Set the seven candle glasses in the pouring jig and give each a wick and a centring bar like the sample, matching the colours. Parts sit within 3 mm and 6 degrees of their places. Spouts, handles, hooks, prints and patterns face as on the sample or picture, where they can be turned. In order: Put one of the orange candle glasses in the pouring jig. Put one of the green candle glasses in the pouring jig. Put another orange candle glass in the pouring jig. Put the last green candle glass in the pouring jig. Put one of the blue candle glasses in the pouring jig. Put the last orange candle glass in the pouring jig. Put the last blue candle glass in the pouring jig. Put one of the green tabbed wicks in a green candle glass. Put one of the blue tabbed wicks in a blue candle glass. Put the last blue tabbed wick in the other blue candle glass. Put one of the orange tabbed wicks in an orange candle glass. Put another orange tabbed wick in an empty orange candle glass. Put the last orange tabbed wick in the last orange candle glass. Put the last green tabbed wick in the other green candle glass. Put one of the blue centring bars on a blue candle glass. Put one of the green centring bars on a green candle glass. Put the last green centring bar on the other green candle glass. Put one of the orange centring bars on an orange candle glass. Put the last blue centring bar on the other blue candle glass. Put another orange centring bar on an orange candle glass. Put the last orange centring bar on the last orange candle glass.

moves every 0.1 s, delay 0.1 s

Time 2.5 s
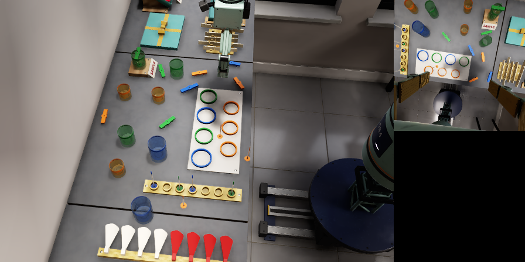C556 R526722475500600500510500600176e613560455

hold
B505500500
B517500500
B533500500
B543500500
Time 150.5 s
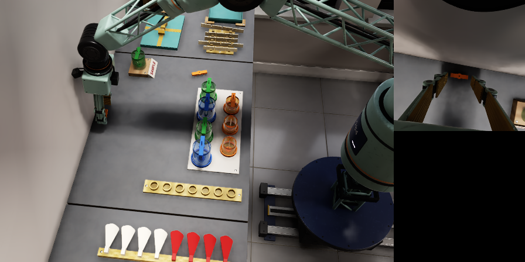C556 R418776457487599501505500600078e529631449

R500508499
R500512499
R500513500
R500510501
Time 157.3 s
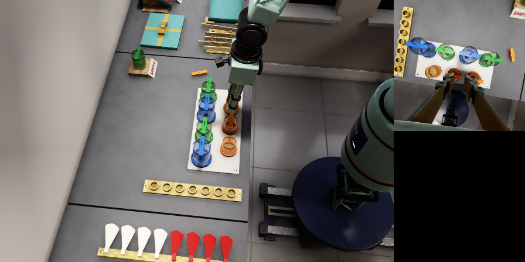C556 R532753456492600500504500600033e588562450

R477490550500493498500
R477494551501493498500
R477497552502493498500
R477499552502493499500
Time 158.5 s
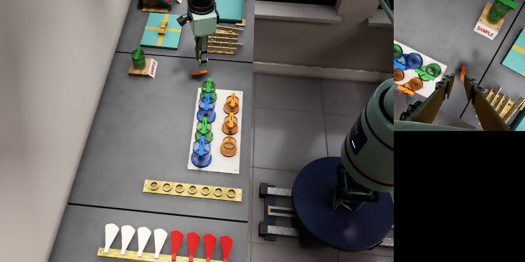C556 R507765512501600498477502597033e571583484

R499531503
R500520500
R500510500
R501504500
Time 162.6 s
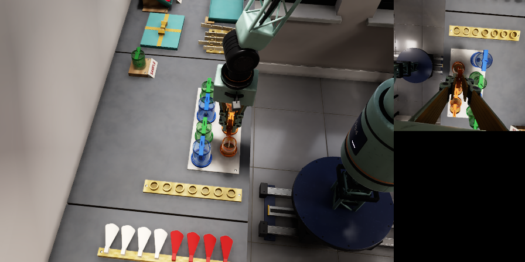C556 R532753425500600502401500514017e585563429

R501507495
hold
hold
hold
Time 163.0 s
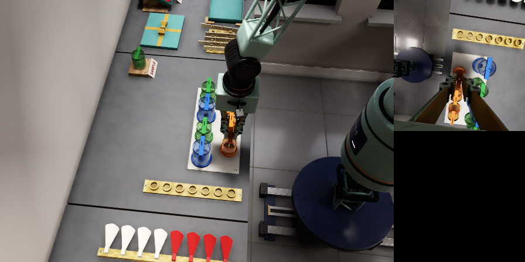C556 R532757422500600500400500510017e583565427

hold
R501503500
R501506500
R500511500
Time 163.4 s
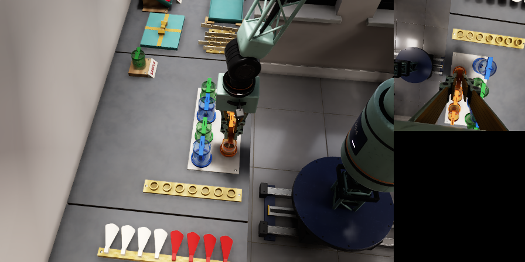C556 R533757422500600500400500510017e582565427

R499514500
R499517500500499500500
R500516500
R500514500
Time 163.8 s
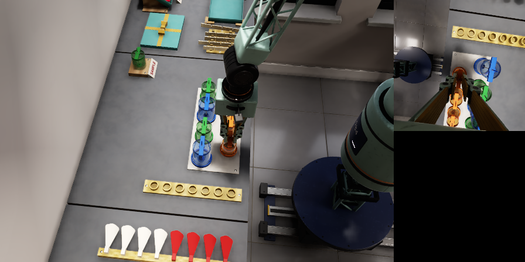C556 R533764422500600500400500509017e577569427

R500512500
R500508500
R500504500500500500513
hold
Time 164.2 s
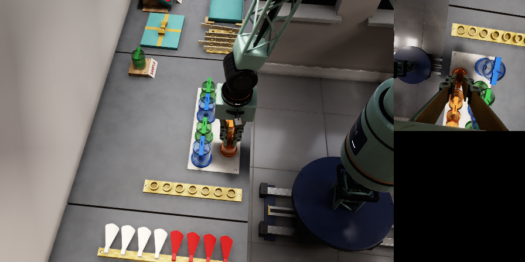C556 R533768422500600500400500509017e573572426

hold
hold
hold
hold
R500495500
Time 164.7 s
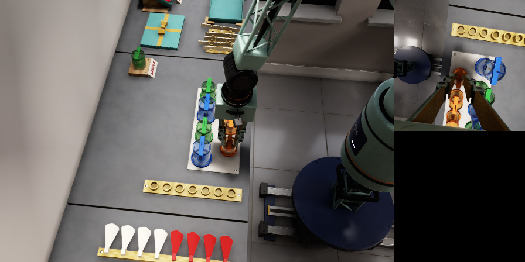C556 R533768422500600500400500509031e573573426

R500488501500500500540
R499476503500500500540
R498467505500500500540
R496459510500500500540
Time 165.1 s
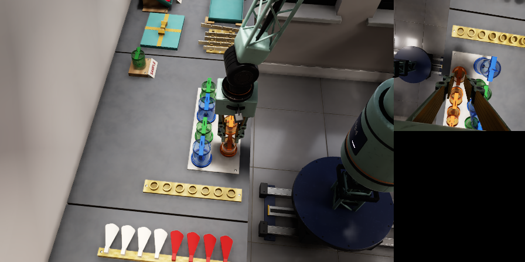C556 R532759423500600500400500509045e581566428

R495455514500500499540
R494454517500500499531
R493454517
R494456516
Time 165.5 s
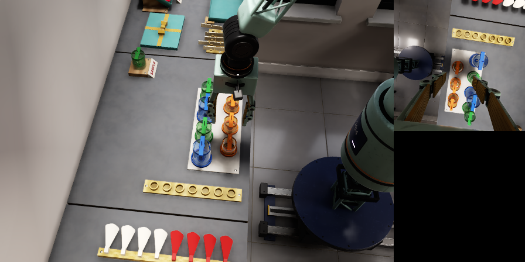C556 R530739430500600499400500509090e595556433

R495459513
R497467509
R498475504
R499486502
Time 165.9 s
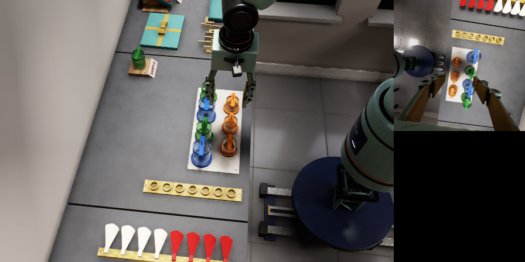C556 R528724434500600499400500509090e606551436

R500493501
hold
hold
hold
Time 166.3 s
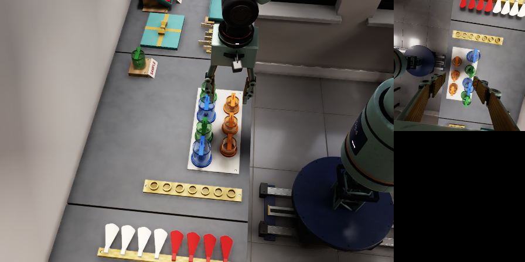C556 R528723434500600500400500509090e607550435

hold
hold
hold
hold
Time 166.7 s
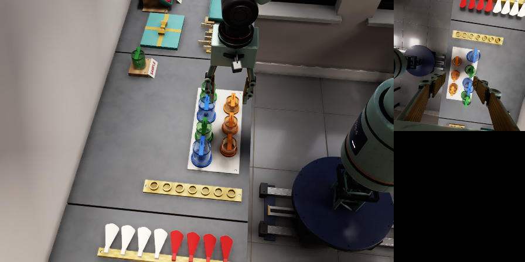C556 R528723434500600500400500509090e607550435

hold
hold
hold
hold
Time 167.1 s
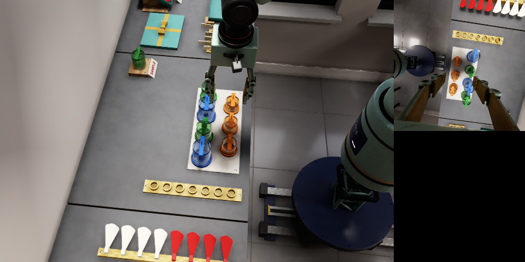C556 R528723434500600500400500509090e607550435

done
